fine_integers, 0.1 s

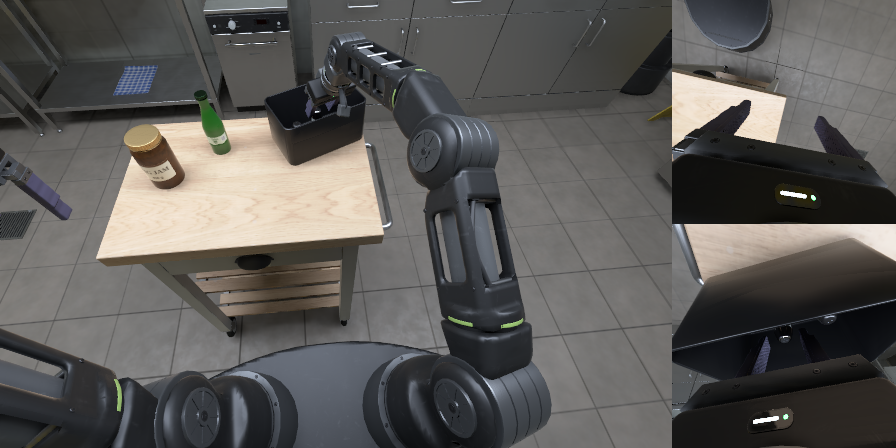R 784 -33 971, 49 22 -84, -41 91 0, 52. L 406 497 1079, 0 0 -100, 0 100 0, 110. Camera 43 -5 1529, 54 -5 -84, -10 -100 0
78445,-3282,97060,-5409,25224,1589,5166,40574,49744,107881,-4,-31393,34,11000

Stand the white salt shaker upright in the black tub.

76028,-4346,101778,-5426,25236,1587,8466,40571,49737,107886,-5,-31406,12,11000
